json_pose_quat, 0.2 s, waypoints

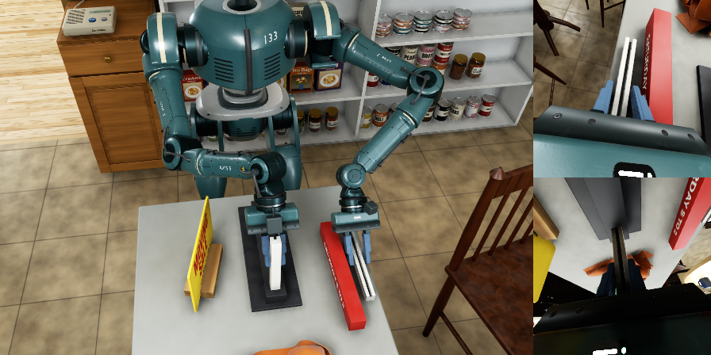R 633 -6 137, 51 0 -86, 0 100 0, 21. L 583 214 19, 71 0 -71, -1 -100 -1, 32. Base. Camera 1253 -115 1045, -69 10 -72, 15 99 0
{"right": {"position": [0.633, -0.006, 0.137], "rotation": [0.264, 0.000, 0.965, 0.000], "gripper": 0.021}, "left": {"position": [0.583, 0.214, 0.019], "rotation": [0.001, -0.924, 0.004, -0.383], "gripper": 0.032}, "base": [0.000, 0.000, 0.000]}

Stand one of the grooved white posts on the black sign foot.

{"right": {"position": [0.634, -0.006, 0.135], "rotation": [0.262, 0.000, 0.965, 0.000], "gripper": 0.036}, "left": {"position": [0.583, 0.214, 0.020], "gripper": 0.000}}
